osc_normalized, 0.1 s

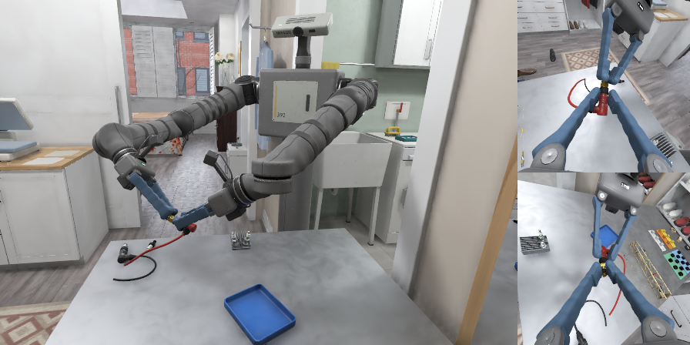R 731 -93 163, 13 80 -58, 83 23 50, 8. L 731 -46 152, 9 -83 -55, -100 -9 -2, 16. Camera 1204 357 456, -87 -40 -29, -42 91 3

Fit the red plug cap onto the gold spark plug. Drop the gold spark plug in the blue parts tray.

[0.005, -0.028, 0.000, 0.000, 0.000, -0.014, 1.00, 0.003, 0.025, -0.005, 0.019, -0.002, 0.000, 1.00]
